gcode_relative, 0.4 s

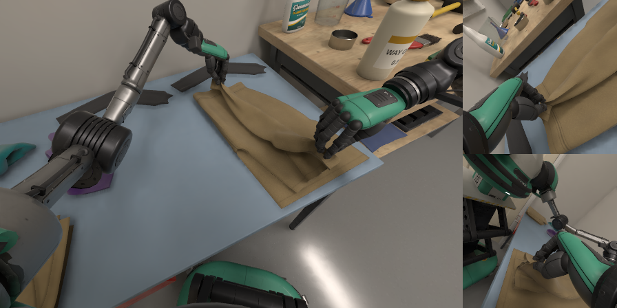R 419 -119 908, -21 36 -91, -46 79 41, 0, tips 14 35 124, 21 48 125, 4 51 127, -13 47 122, -28 49 110. L 696 184 869, 5 5 -100, -64 77 1, 0, tips 18 -43 124, 22 -56 127, 4 -48 126, -12 -47 122, -27 -48 110. Base. Head 12 42. Camera 173 17 1204, 56 15 -81, 20 -98 -5

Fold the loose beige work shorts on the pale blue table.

T1 G91 G1 X22.8 Y-34.4 Z-38.9 A-1.2 B-0.7 C0.6 S0.0
T2 G91 G1 X16.2 Y-16.4 Z-22.3 A0.0 B0.1 C-0.8 S0.0
